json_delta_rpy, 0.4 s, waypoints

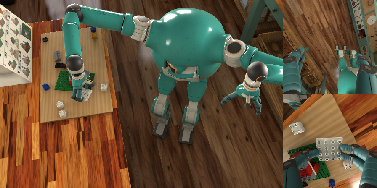R 406 -429 880, 0 0 -100, 100 -7 0, 48, tips 0 -33 131, 12 32 131, -12 32 131. L 371 296 1032, 1 0 -100, 0 -100 0, 126, tips 0 75 145, 12 -74 147, -12 -74 147. Base. Camera 1152 112 2158, -53 -17 -83, -29 96 -1

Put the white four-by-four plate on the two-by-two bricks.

{"right": {"position": {"x": -80.4, "y": -54.2, "z": 33.9}, "rotation": {"roll": 0.1, "pitch": 0.2, "yaw": 10.2}, "grip": 0.26, "thumb": {"thumb_x": 0.0, "thumb_y": 2.8, "thumb_z": -0.9}, "index": {"index_x": 0.0, "index_y": -2.2, "index_z": -0.8}, "middle": {"middle_x": 0.0, "middle_y": -2.1, "middle_z": 0.1}}, "left": {"position": {"x": -0.6, "y": -0.1, "z": 0.4}, "rotation": {"roll": 0.1, "pitch": 0.0, "yaw": 0.0}}, "base": {"forward": 0.1, "left": 0.1, "turn_left": 0.0}}
